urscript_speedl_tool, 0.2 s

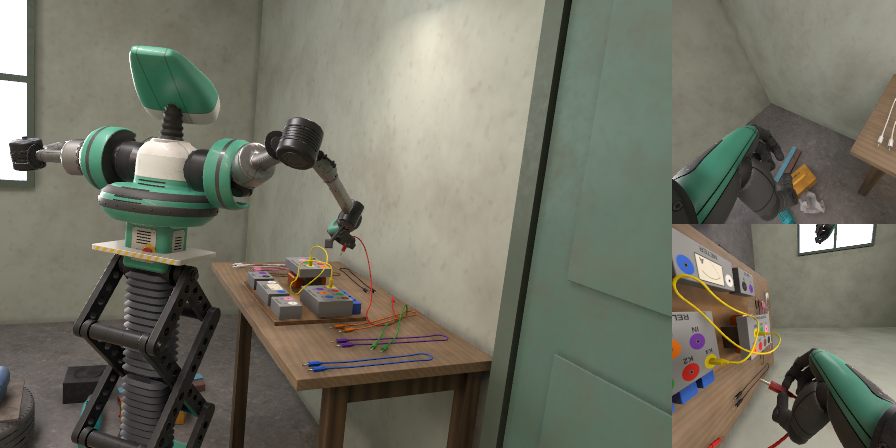R 68 339 1678, 45 67 59, -71 -13 69, 0, tips 19 36 106, 19 56 108, 7 45 62, -10 43 55, -22 42 50. L -663 267 2046, 30 95 -2, -8 0 -100, 10, tips 18 -29 106, 18 -64 108, 6 -43 74, -10 -40 66, -21 -39 60. Base. Camera 545, 2 16 99, 100 -9 0

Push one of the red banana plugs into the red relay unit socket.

speedl(in_tool([0.080, -0.001, -0.018, -0.47, -0.75, -0.60]), a=5) # right
rq_move(255) # right
set_thumb([0.001, 0.006, -0.005]) # right
set_index([0.003, -0.008, -0.008]) # right
set_middle([0.000, 0.000, 0.000]) # right
set_ring([0.000, 0.000, 0.000]) # right
set_little([0.000, 0.000, 0.000]) # right
speedl(in_tool([0.000, 0.000, 0.000, 0.00, 0.00, 0.00]), a=5) # left
rq_move(228) # left
set_thumb([0.000, 0.000, 0.000]) # left
set_index([0.000, 0.000, 0.000]) # left
set_middle([0.000, 0.000, 0.000]) # left
set_ring([0.000, 0.000, 0.000]) # left
set_little([0.000, 0.000, 0.000]) # left
set_base([0.000, 0.000, 0.00])
